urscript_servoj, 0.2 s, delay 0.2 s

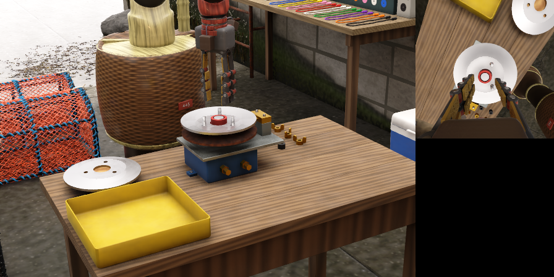R joints 21 25 26 75 1 53 53, 645 -237 211, 0 1 -100, -96 -27 0, 50. Torso joints 263. Base. Camera 1846 -1271 727, -71 59 -37, 65 76 -4
servoj([0.3720, 0.4371, 0.4596, 1.3092, 0.0096, 0.9296, 0.9208])
rq_move(158)
set_torso([0.263])
set_base([0.000, 0.000, 0.0000])

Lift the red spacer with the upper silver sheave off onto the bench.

servoj([0.3711, 0.4464, 0.4788, 1.3185, 0.0081, 0.8848, 0.9224])
set_base([0.000, 0.000, 0.0001])
